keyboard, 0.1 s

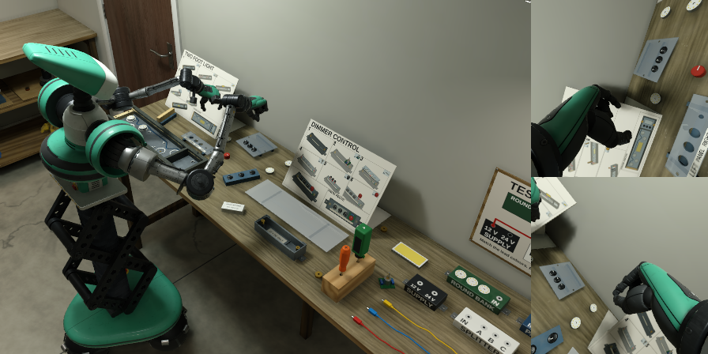R -14 1072 1727, 28 94 21, 43 -32 84, 0, tips 13 41 123, 19 51 125, 7 44 68, -10 41 60, -21 40 54. L -223 1184 1981, -7 94 34, -98 0 -20, 33, tips 15 -14 124, 15 -80 125, 7 -44 74, -10 -40 66, -22 -39 59. Base. Camera 2232, 1 62 78, 100 -2 0

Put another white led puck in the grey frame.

L> x1 B 8 -16 0.0
